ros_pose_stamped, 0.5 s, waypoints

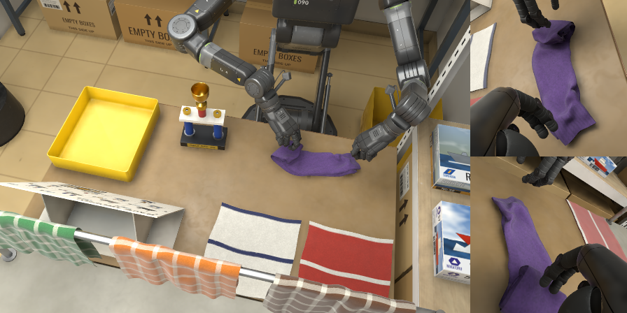R 505 -42 62, 7 8 -99, 62 78 10, 34, tips 15 23 124, 23 71 126, 7 71 125, -10 41 65, -22 39 59. L 527 210 87, -7 20 -98, -32 92 21, 32, tips 15 -23 124, 23 -70 126, 6 -70 125, -10 -41 66, -21 -39 60. Base. Camera 1293 -112 1173, -53 -7 -84, -14 99 1
right_pose: {position: {x: 0.5048, y: -0.0422, z: 0.0623}, orientation: {x: 0.330, y: 0.943, z: 0.047, w: 0.019}}
right_gripper: {position: 0.0336}
right_thumb: {thumb_x: 0.0147, thumb_y: 0.0226, thumb_z: 0.1242}
right_index: {index_x: 0.0234, index_y: 0.0715, index_z: 0.1257}
right_middle: {middle_x: 0.0067, middle_y: 0.0711, middle_z: 0.1251}
right_ring: {ring_x: -0.0103, ring_y: 0.0406, ring_z: 0.0654}
right_little: {little_x: -0.0216, little_y: 0.0393, little_z: 0.0594}
left_pose: {position: {x: 0.5269, y: 0.2097, z: 0.0865}, orientation: {x: 0.166, y: -0.980, z: -0.105, w: 0.016}}
left_gripper: {position: 0.0317}
left_thumb: {thumb_x: 0.0150, thumb_y: -0.0232, thumb_z: 0.1240}
left_index: {index_x: 0.0233, index_y: -0.0702, index_z: 0.1256}
left_middle: {middle_x: 0.0063, middle_y: -0.0697, middle_z: 0.1249}
left_ring: {ring_x: -0.0102, ring_y: -0.0405, ring_z: 0.0661}
left_little: {little_x: -0.0211, little_y: -0.0390, little_z: 0.0596}
base: {forward: 0.0000, left: 0.0000, turn_left: 0.000}

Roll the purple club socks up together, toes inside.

right_pose: {position: {x: 0.5042, y: -0.0537, z: 0.0389}, orientation: {x: 0.329, y: 0.940, z: 0.090, w: 0.031}}
right_gripper: {position: 0.0335}
right_thumb: {thumb_x: 0.0148, thumb_y: 0.0224, thumb_z: 0.1243}
right_index: {index_x: 0.0234, index_y: 0.0705, index_z: 0.1257}
right_middle: {middle_x: 0.0067, middle_y: 0.0711, middle_z: 0.1250}
right_ring: {ring_x: -0.0103, ring_y: 0.0406, ring_z: 0.0656}
right_little: {little_x: -0.0209, little_y: 0.0394, little_z: 0.0587}
left_pose: {position: {x: 0.5267, y: 0.2094, z: 0.0868}, orientation: {x: 0.166, y: -0.980, z: -0.105, w: 0.016}}
left_gripper: {position: 0.0316}
left_thumb: {thumb_x: 0.0149, thumb_y: -0.0226, thumb_z: 0.1239}
left_middle: {middle_x: 0.0064, middle_y: -0.0705, middle_z: 0.1245}
left_ring: {ring_x: -0.0103, ring_y: -0.0405, ring_z: 0.0654}
left_little: {little_x: -0.0208, little_y: -0.0389, little_z: 0.0597}
